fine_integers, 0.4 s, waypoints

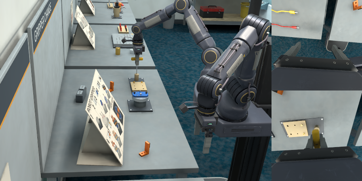R 446 -495 129, -2 2 -100, 0 -100 -2, 18. L 321 501 207, 0 0 -100, 0 -100 0, 110. Base. Camera 714 1537 921, -12 -89 -43, -99 11 5
44605,-49469,12861,-31261,24,260,1778,32104,50129,20716,-31407,0,30,11000,0,0,0

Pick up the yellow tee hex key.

44577,-49466,13876,-31259,19,244,31,32112,50129,20716,-31413,-1,52,11000,-6,-4,-1
